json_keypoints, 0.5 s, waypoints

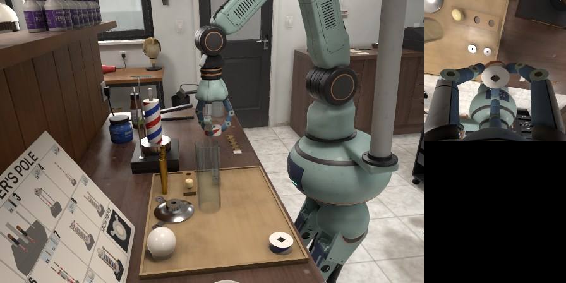R 373 69 155, 0 1 -100, -32 -95 -1, 44, tips 0 -30 146, 26 15 146, -26 15 146. Base. Camera 454 982 494, -8 -92 -39, -99 10 -3
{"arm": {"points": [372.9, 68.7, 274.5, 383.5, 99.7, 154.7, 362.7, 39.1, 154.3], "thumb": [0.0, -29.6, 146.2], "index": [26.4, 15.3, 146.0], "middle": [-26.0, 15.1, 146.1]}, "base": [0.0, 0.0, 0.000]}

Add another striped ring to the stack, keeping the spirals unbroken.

{"arm": {"points": [506.7, -19.2, 394.3, 503.3, 4.3, 274.2, 509.3, -44.4, 274.5], "thumb": [0.0, -16.8, 141.5], "index": [11.0, 5.7, 139.4], "middle": [-10.8, 5.5, 139.5]}, "base": [-0.1, 0.0, 0.000]}
